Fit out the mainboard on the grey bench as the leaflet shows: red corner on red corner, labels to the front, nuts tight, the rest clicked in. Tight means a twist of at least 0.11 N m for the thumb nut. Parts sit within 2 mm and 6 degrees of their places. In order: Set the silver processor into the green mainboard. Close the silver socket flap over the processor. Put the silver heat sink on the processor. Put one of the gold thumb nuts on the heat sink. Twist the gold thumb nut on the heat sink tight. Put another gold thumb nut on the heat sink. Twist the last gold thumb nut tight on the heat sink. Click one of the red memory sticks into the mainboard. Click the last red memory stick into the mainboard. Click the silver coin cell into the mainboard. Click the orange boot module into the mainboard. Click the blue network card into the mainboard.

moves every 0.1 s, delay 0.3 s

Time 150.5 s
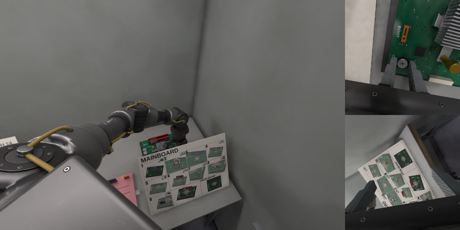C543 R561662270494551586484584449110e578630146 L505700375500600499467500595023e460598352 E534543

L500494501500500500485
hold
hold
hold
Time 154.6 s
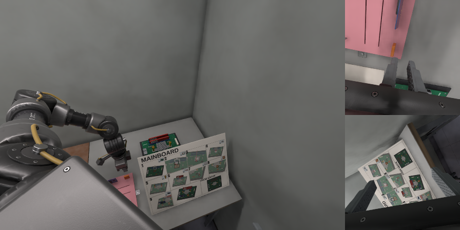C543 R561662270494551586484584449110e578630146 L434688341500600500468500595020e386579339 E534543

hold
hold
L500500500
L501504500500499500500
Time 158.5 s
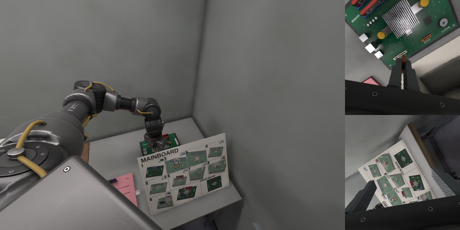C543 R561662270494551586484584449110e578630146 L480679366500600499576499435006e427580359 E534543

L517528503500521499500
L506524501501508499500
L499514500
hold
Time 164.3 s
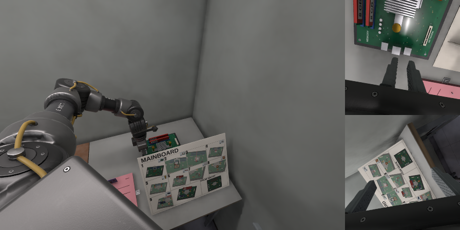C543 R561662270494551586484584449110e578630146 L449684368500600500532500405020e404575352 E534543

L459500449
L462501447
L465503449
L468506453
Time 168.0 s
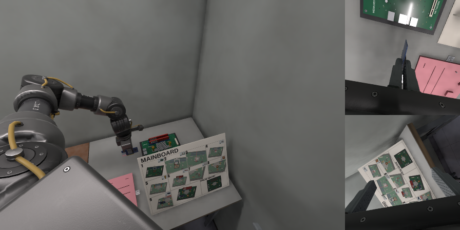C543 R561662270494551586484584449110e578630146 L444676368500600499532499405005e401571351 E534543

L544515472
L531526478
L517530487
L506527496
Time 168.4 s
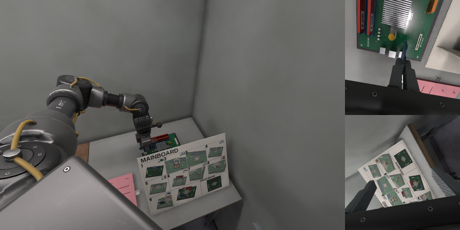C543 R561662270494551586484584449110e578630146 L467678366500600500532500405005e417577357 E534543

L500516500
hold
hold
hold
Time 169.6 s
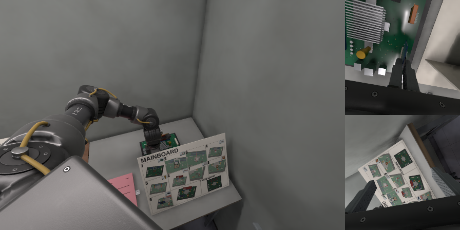C543 R561662270494551586484584449110e578630146 L472691361500600500532500405005e423585356 E534543

L501502500
L501500501
L502500501
hold
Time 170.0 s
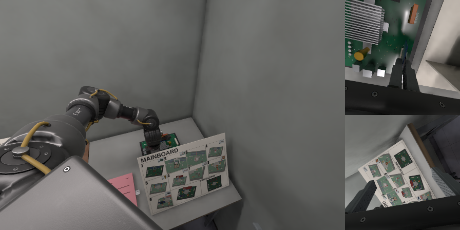C543 R561662270494551586484584449110e578630146 L473692361500600500532500405005e424586356 E534543

L501500500
L500501500
hold
hold
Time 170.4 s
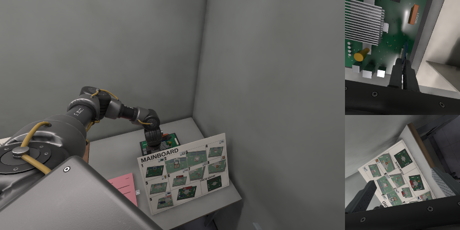C543 R561662270494551586484584449110e578630146 L473692362500600499532500405005e424586356 E534543

L499504500
L499506500
L499508500
L499510500
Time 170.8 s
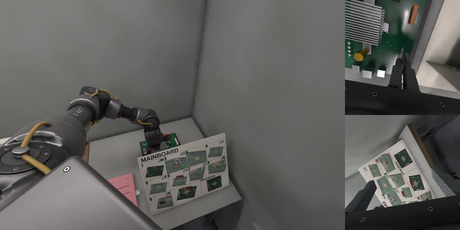C543 R561662270494551586484584449110e578630146 L473692362500600500532500405005e424586356 E534543

L499511500
L499510500
L499507500
L499503500e501498501
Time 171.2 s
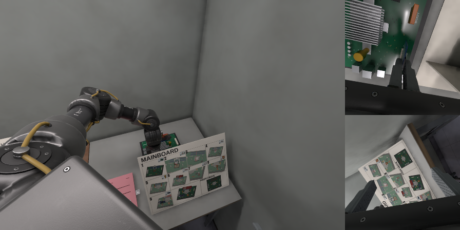C543 R561662270494551586484585449110e578630147 L473693363500600500532500405005e424586357 E534543

L499500500
L500498500
hold
L500497500
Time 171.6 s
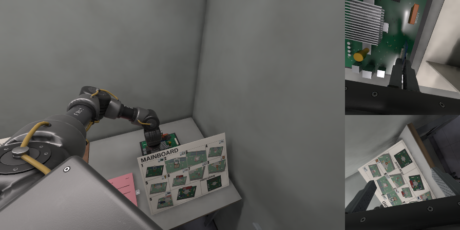C543 R561662270494551586484584449110e578630146 L473692361500600500532499405005e424585356 E534543

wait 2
L500497500500500500510
L500497500500500500508
hold
L499500499
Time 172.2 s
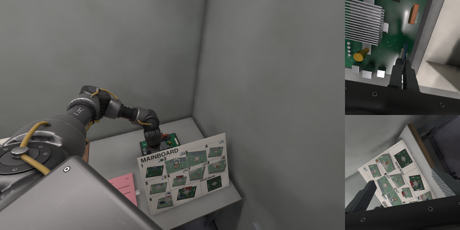C543 R561662270494551586484584449110e578630146 L473692361500600499532499405005e424585356 E534543

L499494500
L499482500501500500500
L495472503505498493540
L486467508511495482540
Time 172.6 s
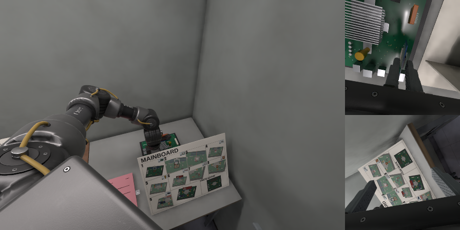C543 R561662270494551586484584449110e578630146 L473691361500600499532499405013e424584357 E534543

L477467510515492473540
L473469512517490468530
L473472513517490467500
L474472515516491466500e442485454
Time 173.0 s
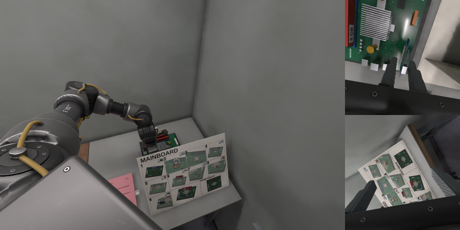C543 R561662270494551586484584449110e577630146 L469680363516598510537504407037e400576350 E534543

L477473514515493469500
L478475512513494473500
L484481509510496479500
L491492504505498489500
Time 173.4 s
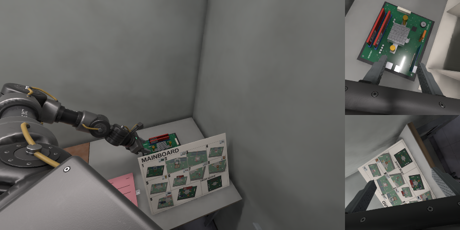C543 R561662270494551586484584449110e579630146 L459668369554577535551503414060e377569333 E534543

L497499501
hold
hold
hold
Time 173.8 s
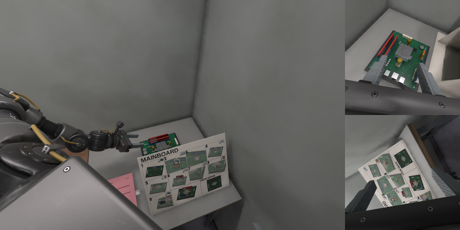C543 R561661270494551586484584449110e579630146 L454662372568558545556500417060e374569330 E534543

hold
hold
L500500499
hold
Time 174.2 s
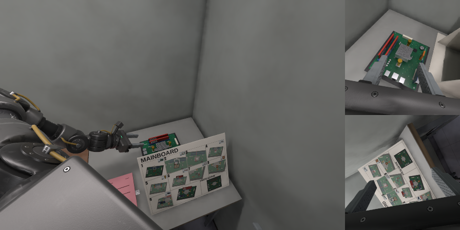C543 R561662270494551586484584449110e578630146 L453662372568558545556500417060e374569330 E534543

hold
L500500500
hold
hold
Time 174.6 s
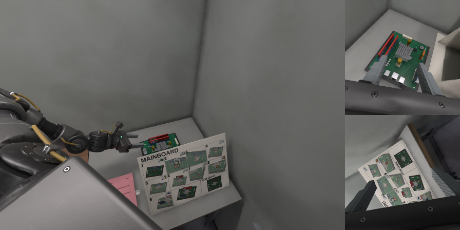C543 R561662270494551586484584449110e578630146 L453662371568558545556500417060e374569330 E534543

hold
hold
hold
hold
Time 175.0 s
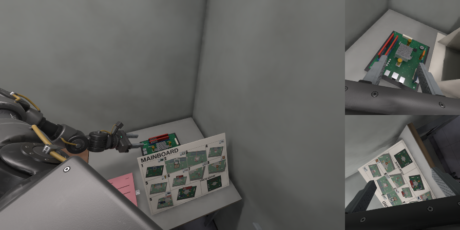C543 R561662270494551586484584449110e578630146 L453662371568558545556500417060e374569330 E534543

hold
hold
hold
hold
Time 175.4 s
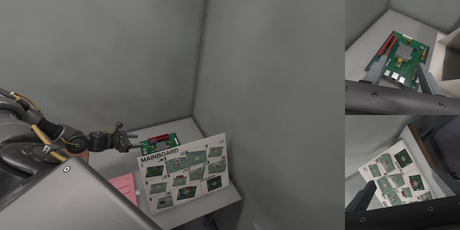C543 R561662270494551586484584449110e578630146 L453662371568558545556500417060e374569330 E534543

done
